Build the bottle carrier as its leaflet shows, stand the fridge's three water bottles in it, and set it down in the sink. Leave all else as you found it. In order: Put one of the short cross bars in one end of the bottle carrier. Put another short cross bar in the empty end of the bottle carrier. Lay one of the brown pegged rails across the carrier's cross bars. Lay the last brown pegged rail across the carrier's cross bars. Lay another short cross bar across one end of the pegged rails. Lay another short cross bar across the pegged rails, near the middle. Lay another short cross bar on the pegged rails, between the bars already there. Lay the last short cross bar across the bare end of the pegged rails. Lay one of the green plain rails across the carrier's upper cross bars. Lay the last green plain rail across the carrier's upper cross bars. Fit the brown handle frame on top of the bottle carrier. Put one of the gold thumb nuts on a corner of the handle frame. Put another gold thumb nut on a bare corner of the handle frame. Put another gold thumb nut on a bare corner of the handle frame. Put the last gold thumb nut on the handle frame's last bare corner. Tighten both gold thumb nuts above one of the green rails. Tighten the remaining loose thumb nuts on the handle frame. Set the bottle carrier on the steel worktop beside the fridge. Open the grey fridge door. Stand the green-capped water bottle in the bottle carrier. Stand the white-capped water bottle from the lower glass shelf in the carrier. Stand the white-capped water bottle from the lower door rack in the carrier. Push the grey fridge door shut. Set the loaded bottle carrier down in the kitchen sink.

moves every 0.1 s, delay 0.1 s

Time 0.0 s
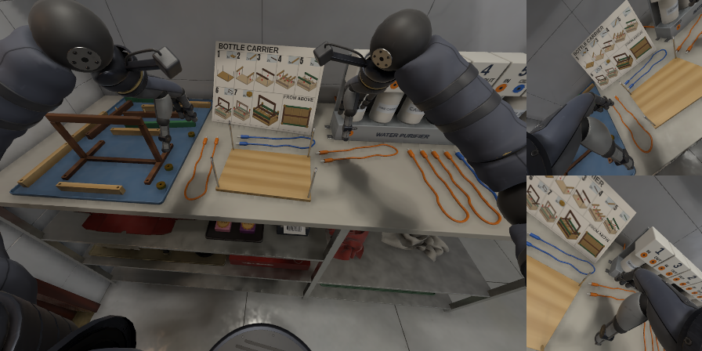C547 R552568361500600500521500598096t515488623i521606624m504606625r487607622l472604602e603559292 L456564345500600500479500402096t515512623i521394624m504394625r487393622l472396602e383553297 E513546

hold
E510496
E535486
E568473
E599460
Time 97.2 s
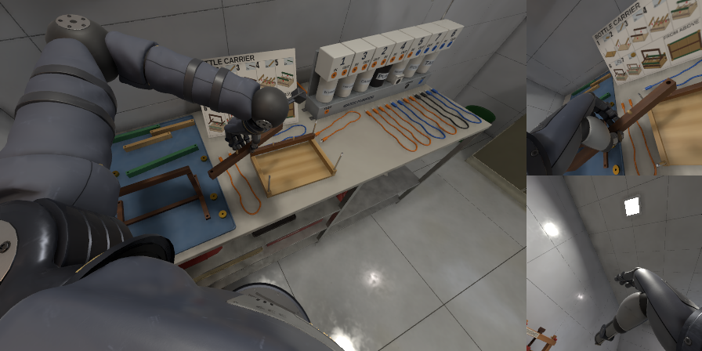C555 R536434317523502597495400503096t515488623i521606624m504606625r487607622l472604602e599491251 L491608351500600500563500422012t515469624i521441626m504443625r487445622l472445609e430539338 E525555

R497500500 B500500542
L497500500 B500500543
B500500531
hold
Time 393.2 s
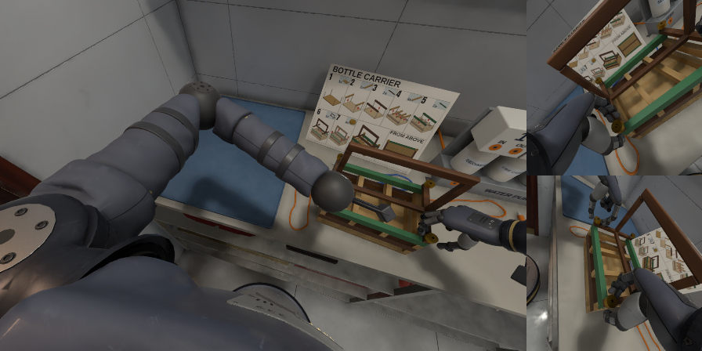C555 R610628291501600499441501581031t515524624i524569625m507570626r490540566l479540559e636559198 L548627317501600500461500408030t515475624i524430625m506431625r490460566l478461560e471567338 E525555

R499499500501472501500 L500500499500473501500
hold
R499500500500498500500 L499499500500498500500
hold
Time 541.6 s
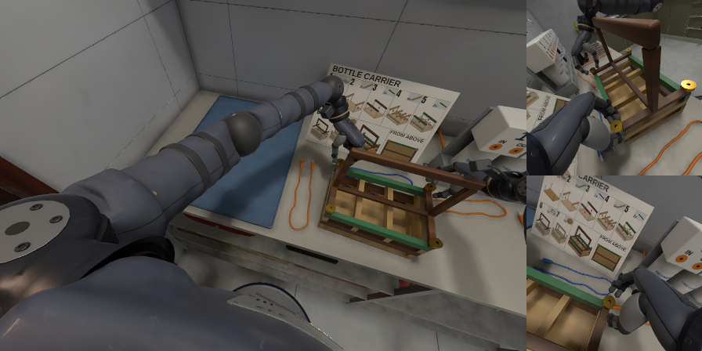C555 R628628329475596510538500592035t507520623i524571625m506570625r490540566l478539560e619602225 L564628353488596475410500543018t515471625i523437624m507437625r490457556l478458551e489576329 E525555

Rt519500501
Rt520502501
Rt520503501 Lt498487496m499504499
Rt520504500 Li501500500m499503499
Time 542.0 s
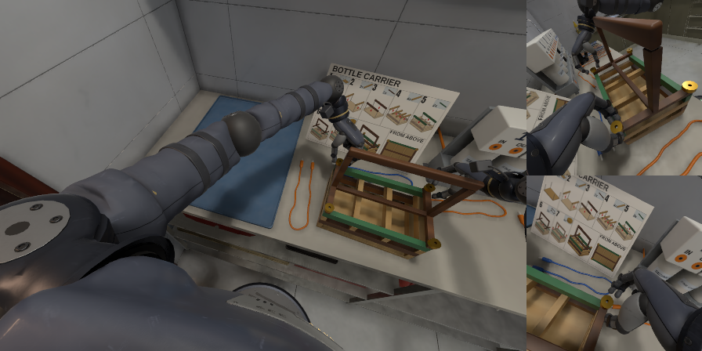C555 R628628329475596510538500593036t511519624i524569625m506569625r490540566l478539560e619602225 L564628353488596475410500543019t515472625i523438624m507438624r490457556l478458551e489576329 E525555

Rt520505500
Rt520505499 Li500502500
Rt520506499
Rt520506499
Rt520507499 Lt499485496m500501500
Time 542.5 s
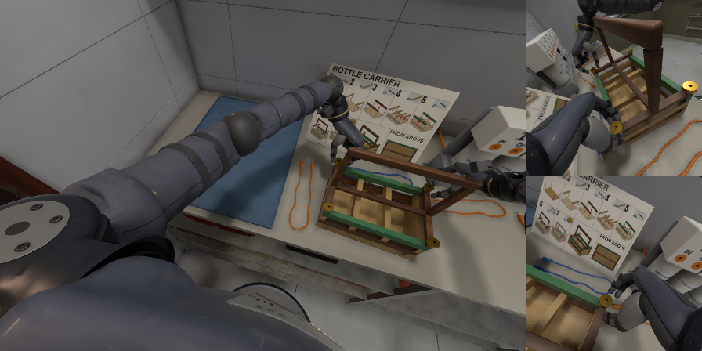C555 R628628329475596510538500593034t513521625i524569625m506569625r490540566l478539560e619602225 L564627353488596475410500543019t514473625i523440624m506439624r490457556l478458551e489576329 E525555

hold
Rt520507498
hold
hold
Rt519506498
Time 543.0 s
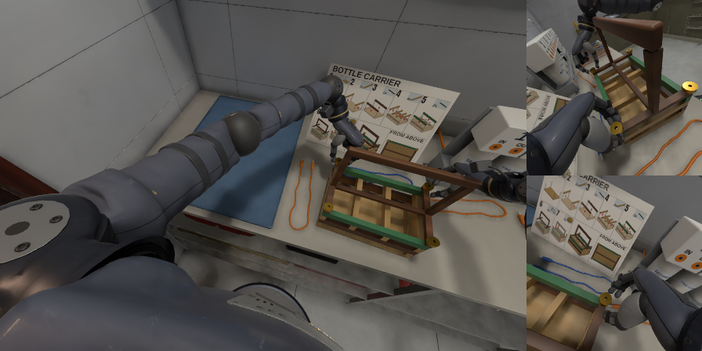C555 R629628329475596510538500593031t515523625i524569625m506569625r490540566l478539560e619602225 L564627353488596475410500543019t514474625i523440624m506439624r490457556l478458551e489576329 E525555

Rt519506498
R495498503 Lt500492498
R496496502500501501500 L503499498t500499500
R496495502 Lt500501500i500498500m500498500
R497494502t504502499 Lt500501500i500497500m500496500
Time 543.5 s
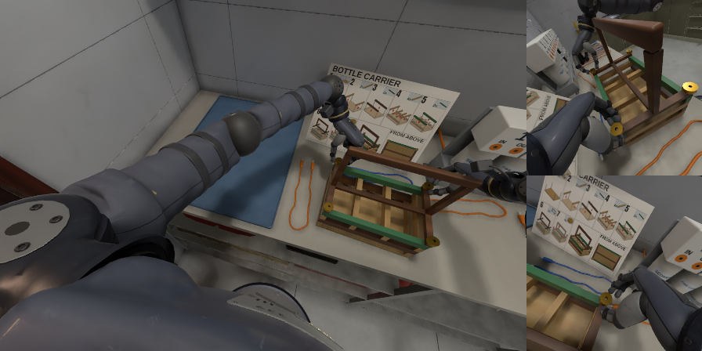C555 R628627329474596510537501593027t529527624i524569625m506569625r490540566l478539560e619602225 L565627353489596475410501543021t514476625i523440624m506439624r490457556l478458551e489576329 E525555

R500496501t488497501 Lt500503499i500495500m500495500
Rt485496501 Li500496500m500496500
Rt489496501 Lt500502500
Rt493498500 Lt501500500i500498500m500497500r500502502l500501502
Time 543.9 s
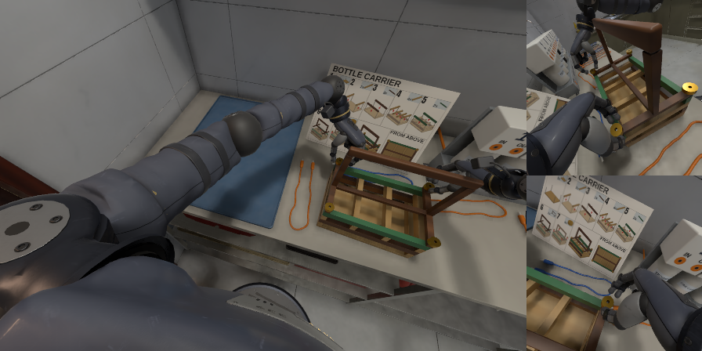C555 R628626329474596510538501592029t519525624i524569625m506569625r490540566l478539560e619602226 L565627353489596475410501543029t514479624i523435624m506434624r490457556l478458551e490576329 E525555

Rt497499500 Lt501498500i500497501m500497501r500501503
R500499499 Li500497501r500502506l501502505
Lt501498500r500500504l500501504
Li500499500r500500504l500500503
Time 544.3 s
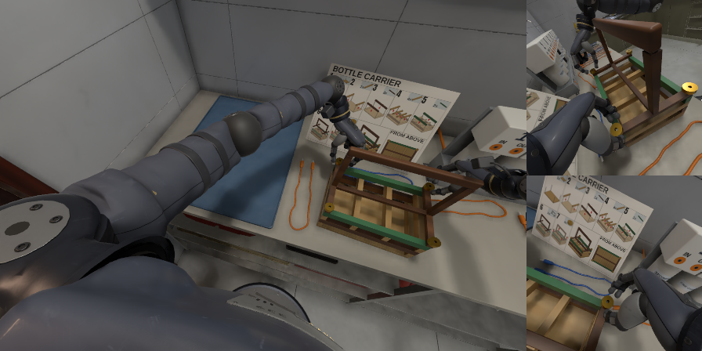C555 R628626329474596510538501592030t515524624i524569625m506569625r490540566l478539560e619602225 L565627353489596475410501543031t514477624i523432625m506431625r490459561l479460555e490576329 E525555

Lr500500502l500500502
Lt500499500r500500502
Lr500501501
Lt500499500r500501501l501500501
Lt500498500r500501501
L500499499l500501501
hold
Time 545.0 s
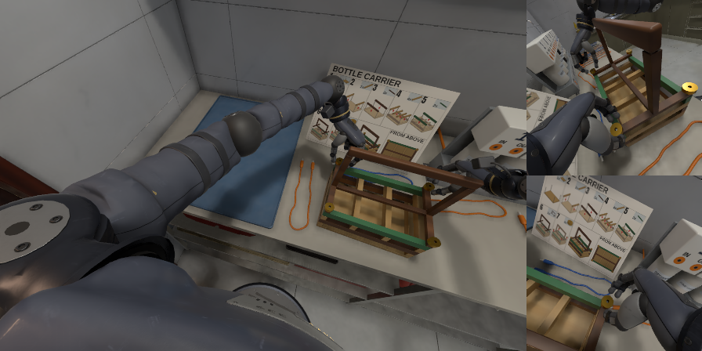C555 R628626329474596510538501592030t515524624i524569625m506569625r490540566l478539560e619602225 L565627353489596475410501543031t515477625i523431625m506431625r490460565l479460558e490576329 E525555

L501500499
hold
R500500500
Ll501500500
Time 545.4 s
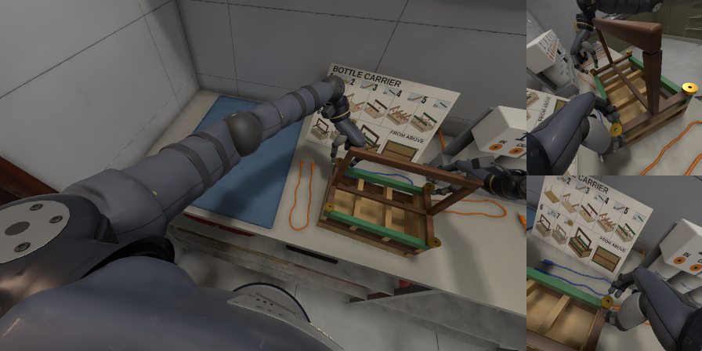C555 R628626329474596510538501592030t515524624i524569625m506569625r490540566l478539560e619602225 L565627352489596475410501543031t515477625i523431625m506431625r490460565l478461559e490576329 E525555

R498500501501500500500 L499500501
R496500501501499500500 L498500503501499501500
R495500501501498500500 L497499504501497501500t501498499
R496500501500496500500 L497499504501496500500
R497500501500491500500 L498500502500491500500t500501500
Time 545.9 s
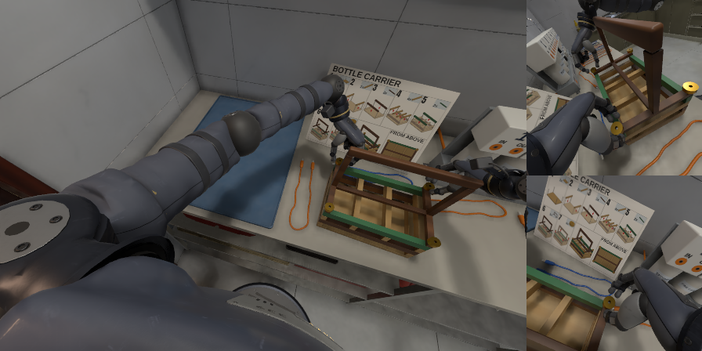C555 R626626329474596511537500593030t515524624i524569625m506569625r490540566l478539560e619602225 L564627353488596475409500541029t515475624i523431625m506431625r490460565l479461559e489576329 E525555

R499499501500484500500 L499500502500485500500i500499500r500500501
R500500502500471500500 L498500501500476500500
R501500502500458499500 L498500500500471500500
R500501503500452500500 L498500499499480499500
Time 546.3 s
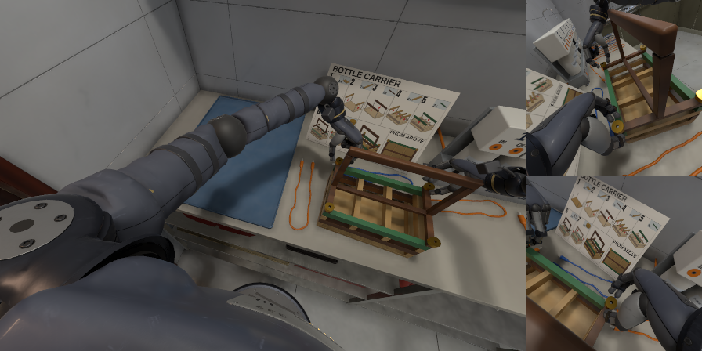C555 R626626330472596504513500599030t515524624i524569625m506569625r490540566l478539560e620599229 L564627354494596474402499521030t515476624i523431625m506431625r490460566l479461559e478581332 E525555

R499502503500451500500 L499500499499492499500l500500501
R499503503501453500500
R500503502501457500500
R499501501500469499500
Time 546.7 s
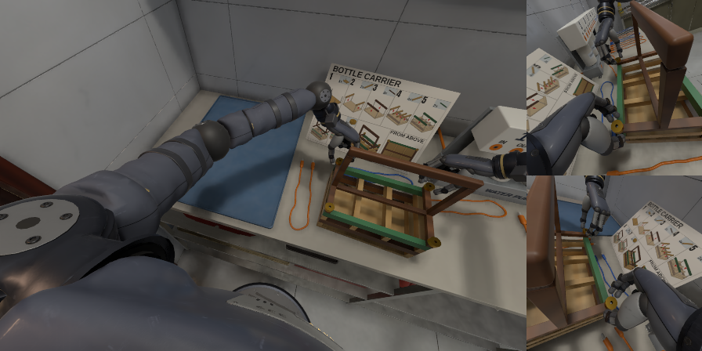C555 R626627330476596485446500584030t515524624i524569625m506569625r490540566l478539560e619589248 L564627354499596473400500502031t515476624i523430625m506431625r490460566l479461560e471585332 E525555

R499500500500486499500
hold
R502501498500500500500 L501499499
hold
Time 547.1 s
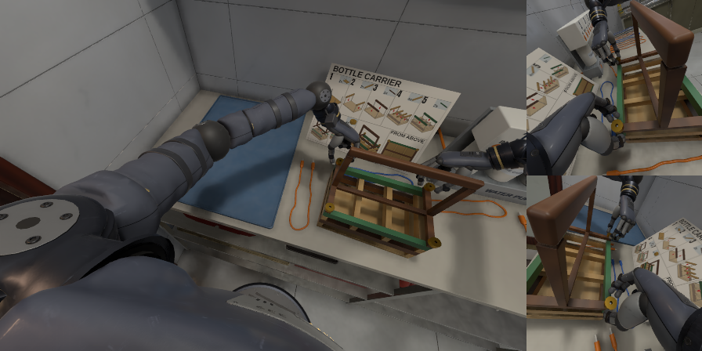C555 R626627330482596480425500566031t515524624i524569625m506569625r490540566l478539560e617582259 L564627354499596472400500503031t515476624i523430625m506431625r490460566l479461560e472585332 E525555

hold
hold
hold
Ri500499500 Lt500499500m501501500
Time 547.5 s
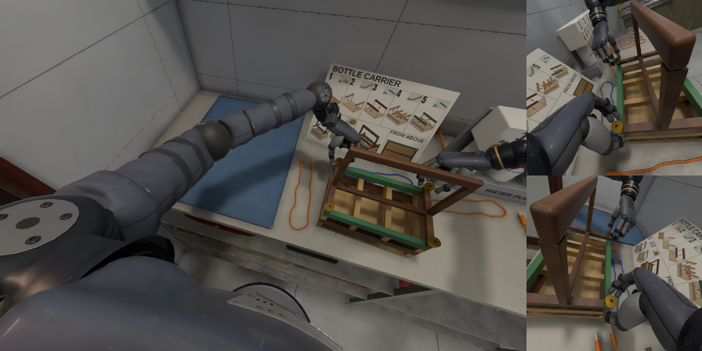C555 R626627330482596480425500566031t515524624i524569625m506569625r490540566l478539560e617582259 L564627354499596472400500503031t515476624i523430625m506431625r490460566l479461560e472585332 E525555

R500500500t500505500i500495500m500496500 L499500501t500495500i500504500m501505500
R500499500499501499500 L497500501501501500500m500505500
Ri500495500m500496500 L497500501t500495500i500504500m500505500
R499499500500501500500t500499500i500495500m500496500 L499500500500501500500t500496500i500504500
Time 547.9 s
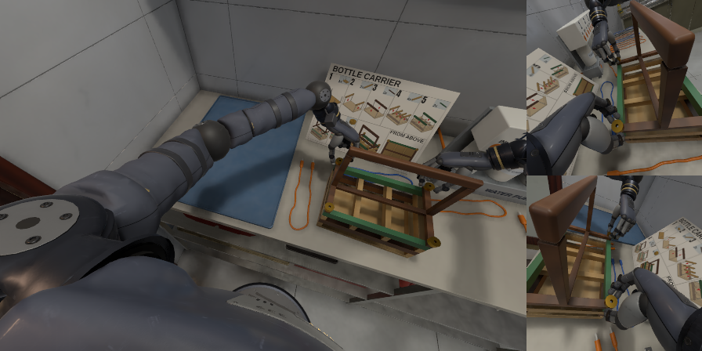C555 R626627330482596479425500567024t515527624i524566625m506566625r490540566l478539560e616582259 L563627354499596473400500503024t515473624i523433625m507435625r490460566l479461560e471585332 E525555

R499500500i500494500m500496500 Lt500496500i500499500m500500499
R500500500500503500500i499500500m500496500 L499500500500503500500t500496500
R500500499500510500500t500502500i499498499m501500500 L500500500500510500500t500498499i500502499m500503499l500500499
R501500499500518500500t501507499i499496499m500499499r500500499l501500499 L501500500500518500500t500495498i500507499m500507499r500500498l500500498
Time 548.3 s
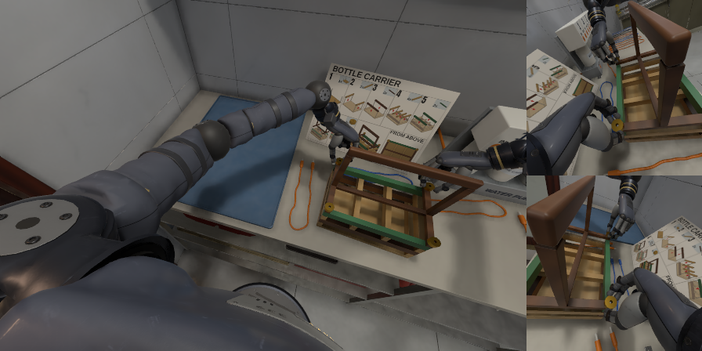C555 R626627330481596480427500568022t515526624i524562626m506562625r490540566l478539560e617583258 L563627354499596473400500505021t515469625i524432625m506434625r490460566l479461560e472584332 E525555

R502500498500523500500t501510498i500495499m500497499r500500497l501500497 L502500499500523501500t500492497i499510498m499509498r500500497l501500497
R501500498501524500500t501506499m500497499 L501500499500524501500r500500497
R500499499501516500500t501505499i499494498r500500497l500500497 L500500499500516500500t500490497i499507498m500504498r500500497l501499497
Rt503506499m500497499r500500497 L499500499t498490497m501503499r500500497
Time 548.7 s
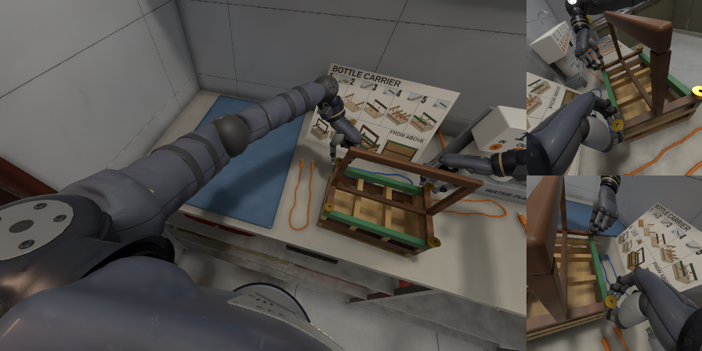C555 R626627330476596486451500587019t514529624i525562626m506562625r490540564l479539557e619591246 L564627354490596474406500534017t517469624i524435625m505438625r490460563l479461557e484578330 E525555

Rt503507498i498493497r500500497l501501498 L498500499500502500500r500500497l500500498
Rt503506499i498494498r500500497l501501498 Lr500500497l500500498
Rr500500497l500501498
Rm499498499r500501497l500500498 Lt496490497r500499497l500499498
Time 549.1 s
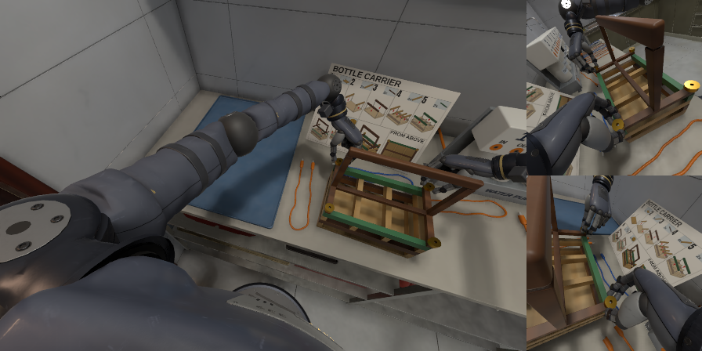C555 R626627330476596488455500589018t514528624i524562625m507561625r490540560l479540555e620592244 L564627354489596475408500540017t518469624i524434625m506438625r490460560l479460554e488577329 E525555

Rt504507498l500501498
hold
R500499499 Lt495490497r499499499l500499499
Rt503508498i499493498r499501499l500501499
Rt503509498
Rt504510498i499492498m500497499r500501499 Lr500498499
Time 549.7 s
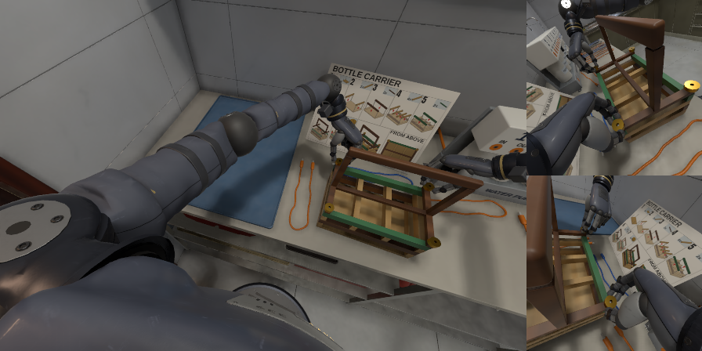C555 R626627330476596488455500589018t514529624i524562626m506561625r490542557l478542551e620592244 L564627354489596475408500540017t517469624i524434625m506438625r490458557l478459551e487577330 E525555

Rt503506499i499493498m500499499r500502499
Rt502503500i499497499r500501500 L499499499500500500500t497495499i499503500m500501500r500499500
Rt500499500i499500500m500499500r500499500 L499499499500499500500t501500500i500500501m500501500r500501500
R499499499500499500500t500499500i500501500m500501501 Lt500501500i500499500m500499500
R499499499500498500500t500497500i500503500m500503501 L499500499500498500500t500503500i500498499m500497500r500501500
R499500499500497500500t500496500i500503500m500504500 L500500499500498500500t499504500i500496499m500496500
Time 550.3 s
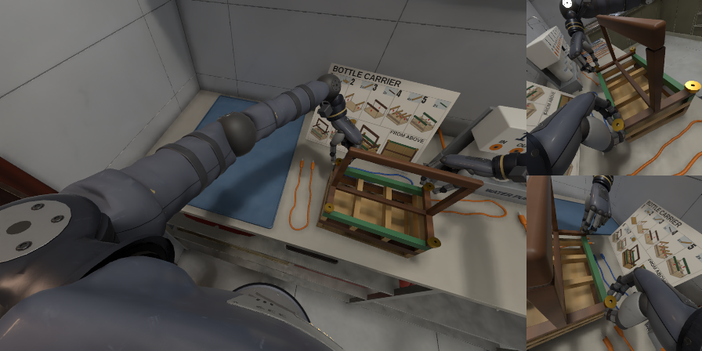C555 R626627330476596488455500589020t514528624i524564626m506561625r490542556l478542551e620592245 L563627354489596475408500539020t518470624i524433626m506438625r490458556l478459551e487577330 E525555

R499500500500497500500i500503500m500504500 L500500499500497500500m500496500
R500500500500498500500t501499500i500504500m500505500r500499502l500499502 L500500500500497500500i500499500
R500500500r500499506l500499503 Lt499502500i500501500m500497500r500501504l500501501
Rt501500500l501497504 Ll501502505
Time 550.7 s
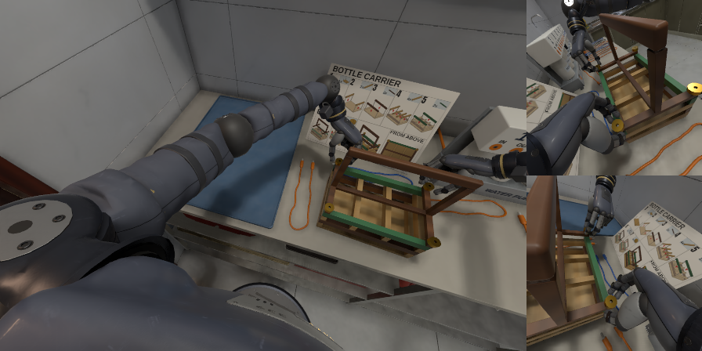C555 R626627330476596487451500587028t514524624i524568626m506567625r490541557l478542552e620591246 L564627354490596475406500535027t517474624i524429625m505433625r490458556l478459551e485578330 E525555

Rm501501500l501498505 Lt498502500m501498500
Rr500500502l500500503 Lr500500505l500501503
Rt500495500i500505499m500506500r500500502l500500503 Lt499505500i500495500m501495500l500500502
Rr500500502 Lr500500504l500500502
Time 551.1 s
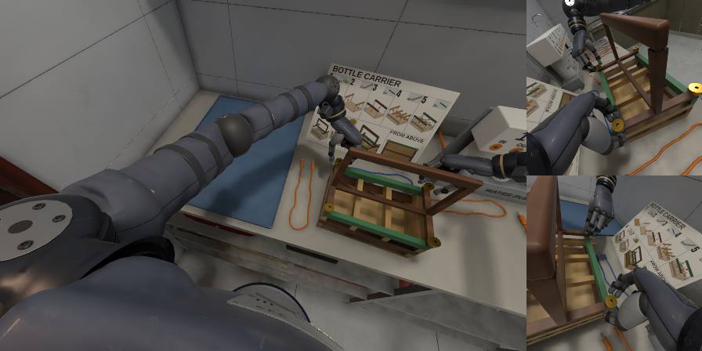C555 R626627330476596487451500587030t515524624i524570626m506569625r490540563l479539557e620591246 L564627354490596474406500535030t516476624i524431625m506431625r490459561l479461556e485578330 E525555

Rm500504500r500500502 Lt500504500
Rr500500502l500500501 Lt500502500r500500502l500500502
R500495499 L500494499
R501487498500501499500 L500486499500499500500l501500501
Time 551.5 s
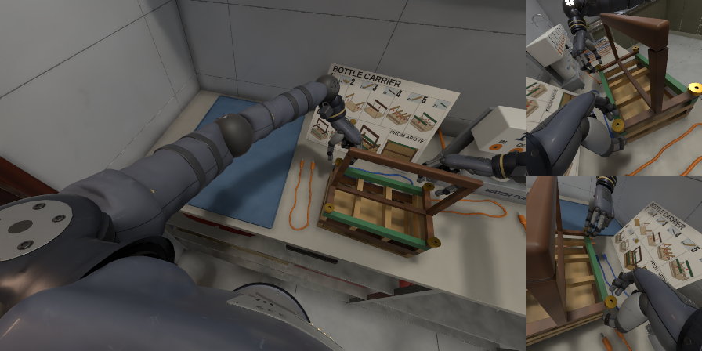C555 R626627330476596487451500587040t515520624i524574625m506574625r490540565l479539559e620591246 L564627354490596474406500535039t515480624i524426625m507426625r490459566l478461558e485578330 E525555

R506478487501506497500 L503472495502494500500e484493509
R513473469502515493500 L508456487503485501500
R515473452503521491500 L511445479504477502500
R512477441503522490500 L515441474505473502500
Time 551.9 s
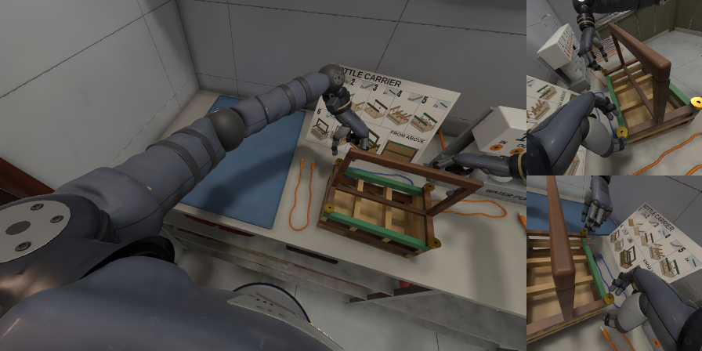C555 R629619324480598490461501592040t515520624i524575625m506574625r490540566l478539559e624591235 L565616352492597476403498525040t515481624i524426625m507426625r490459566l479461559e479576333 E525555

R502483439502519491500 L516445473506471502500
R491490441502514492500 L517451474506470502500
R484494446501509494500e504468426 L516461477505471501500
R482497454500503496500e500467441 L514472479504475501500
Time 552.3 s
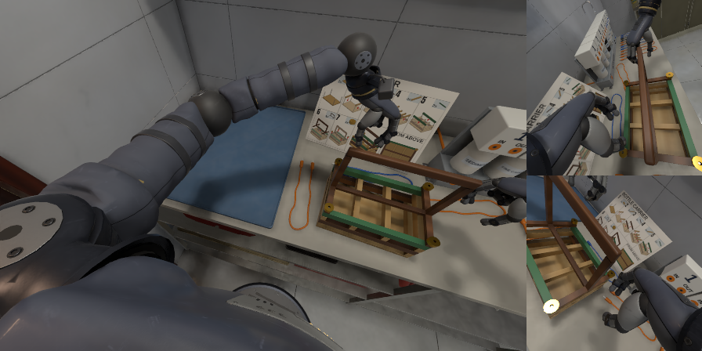C555 R631612300492600499488500599040t515520624i524575625m506574625r490540566l478539559e629587202 L572593342498598483401495484040t515481624i524426625m507426625r490459566l479461559e474568338 E525555

R482498461500499498500e491489460 L512482482503478501500
R482499462500497498500e479517467 L513486482503478501500
R480501455500492498500e470530467 L515491478505474502500
R479501451499488498500e467529468 L518494474506470503500
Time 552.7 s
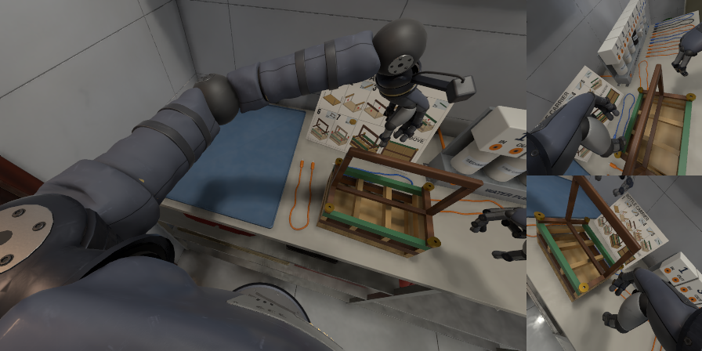C555 R624610282498600500489500599040t515520624i524575625m506574625r490540566l478539559e625582182 L578584334501599488413495451040t515481624i524426625m507426625r490459566l479461559e480560337 E525555

R483501460499488499500e473520476 L519499471506469503500e540479482
R489501475499491500500 L518503474506471502500e538473481
R495502490499495500500 L513505482505477501500e528471483
R498501498499498500500 L508503490503485501500e519479487
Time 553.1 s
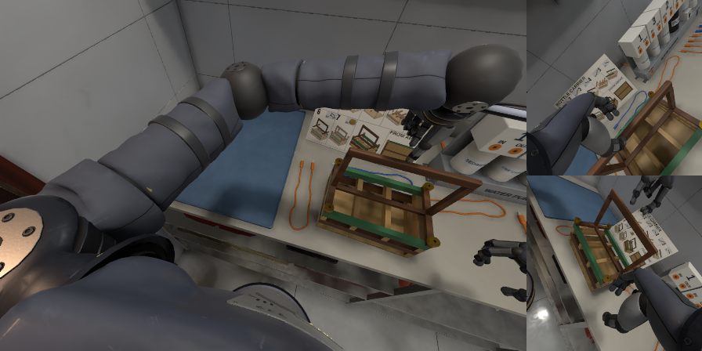C555 R617611266500600500475500597040t515520624i524575625m506574625r490540566l478539559e614591172 L585583323501600498442499419040t515481624i524426625m507426625r490459566l479461559e495552331 E525555

L503501496e509489493
L500500499500498500500
hold
L500499500
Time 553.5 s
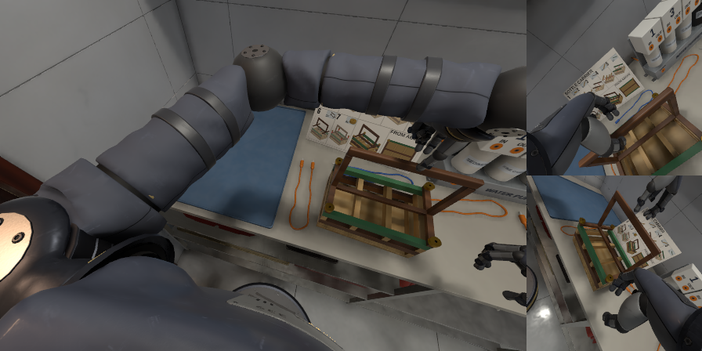C555 R616610265500600500473500596040t515520624i524575625m506574625r490540566l478539559e614591171 L588583320500600501453501411040t515481624i524426625m507426625r490459566l479461559e500545327 E525555

hold
Lt500505501i499494502m499497501r500501502
Lt500515502i499483502m499488502r500503515l501502509
R500500500 Lt500525500i498478500m498478501r498484544l500497531
Lt500525497i498480498m498477500r496447552l496471546
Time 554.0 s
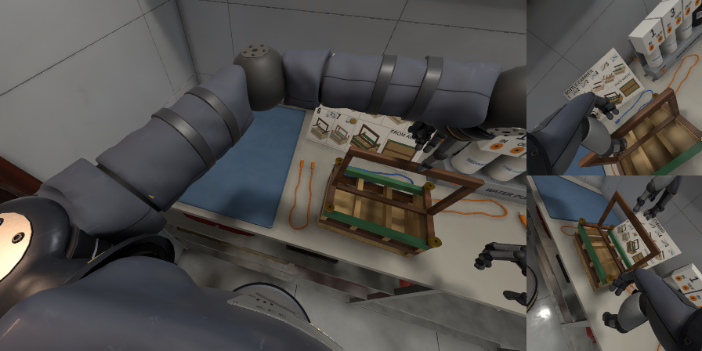C555 R616610265500600500473501596040t515520624i524575625m506574625r490540566l478539559e614591171 L588583320500600501453501411053t515487626i523418627m506421626r490462571l479462562e501545327 E525555

Li498488498m498480498r498433534l491438532
Li499492498l494444511
Lm500495499r501482498l498469496
Lt500501500r500494498l500489495
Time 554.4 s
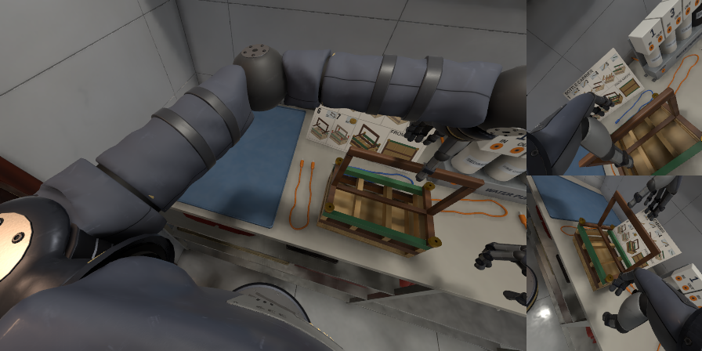C555 R617610265500600500473500596040t515520624i524575625m506574625r490540566l478539559e614591171 L588583320500600501453501412096t515511623i521397625m504395625r487399623l472408608e501545327 E525555

Ll500494497
Lr500498500
hold
hold
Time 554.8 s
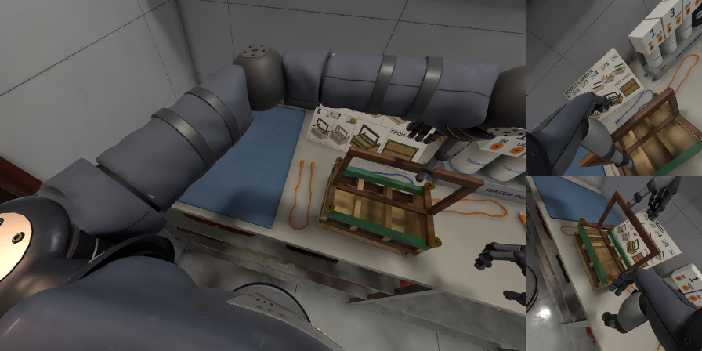C555 R617610265500600500473500596040t515520624i524575625m506574625r490540566l478539559e614591171 L588583320500600501453501412096t515512623i521395624m504394625r488393621l472397603e501545327 E525555

hold
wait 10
L499507500499500500500t500487501i500512501m500509500r500509500l500507504e499498501
L499515500t500483501i500516501m500512500r500512500l500510505e497497502
L499521500t500485500i500513500m500512500r500511500l501510505e497500502
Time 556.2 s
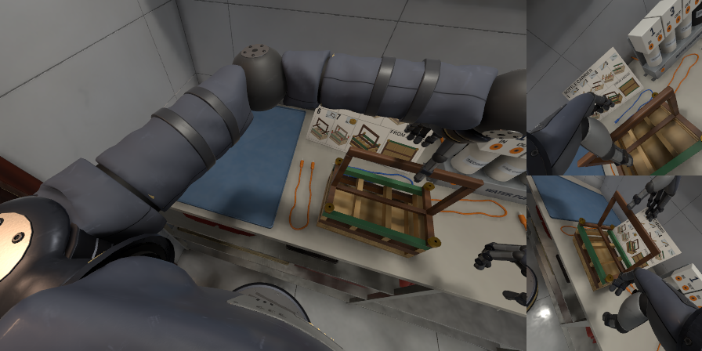C555 R617610265500600500473501596040t515520624i524575625m506574625r490540566l478539559e614592171 L587586320500600500453500412088t515504624i521403625m504399625r488399622l472401605e500545327 E525555

L499522500t500487500i500512500m500512500r500511500l501511503e499507501
L500520500t500485500i500513500m500512500r500511500l500511502
L500517500t500492500i500513500m500512500r500511500l500512501
L500510500t500495500i500505500m500512500r500512500l500505500
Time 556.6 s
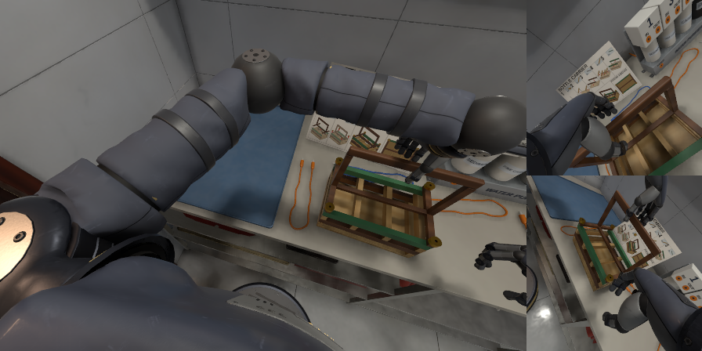C555 R617610265500600500473500596040t515520624i524575625m506574625r490540566l478539559e614591171 L587594320500600500453500412053t515486624i521420625m504415625r488414622l473416609e500546327 E525555

Lt500497500i500504500m500505500r500510500l500504500
Li500502500m500505500r500505500l500503500
Lt500501500i500500501m499500500r500502500
Lt500496500i500503500m500502500r500506500l500506500
Li500506500m500505500l500503500
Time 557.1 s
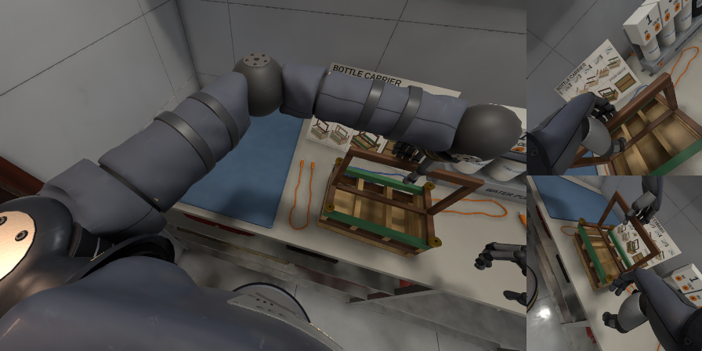C555 R617610265500600500473500596040t515520624i524575625m506574625r490540566l478539559e614591171 L587596320500600500453500412043t515482624i521425626m504424625r488424622l473423610e500548328 E525555

Li500507499r500506500l500504500
Lt500496500i500506500m500505500r500506500l500504500
Lt500496500i500505500m500505500r500506500l500504500
Lt500496500i500505500m500505500r500506500l500505500
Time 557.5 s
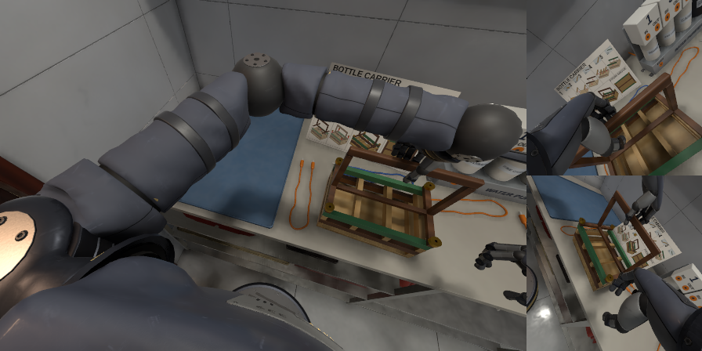C555 R617610265500600500473500596040t515520624i524575625m506574625r490540566l478539559e614591171 L587596320500600500453500412032t515478624i521432625m504429625r488432622l472428610e500548328 E525555

Lt500496500i500505500m500505500r500506500l500505500
Lt500496500i500505500m500505500r500506500l500506500
Lt500496500i500505500m500505500r500506500l500506500
Lt500496500i500506500m500505500r500506500l500506500
